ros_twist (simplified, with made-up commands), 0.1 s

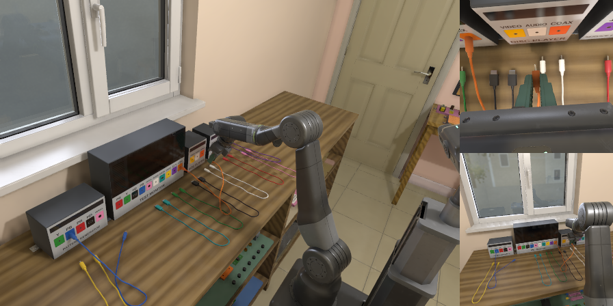R 665 -187 85, 42 1 -91, 2 -100 -1, 10. Base. Camera 7 811 851, 42 -74 -52, -83 -55 11

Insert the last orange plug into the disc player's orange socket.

twist: {linear: {x: 0.128, y: -0.118, z: -0.034}, angular: {x: 0.01, y: 0.00, z: -0.04}}
gripper: {position: 0.000}
cmd_vel: {linear: {x: 0.000, y: 0.000}, angular: {z: 0.00}}
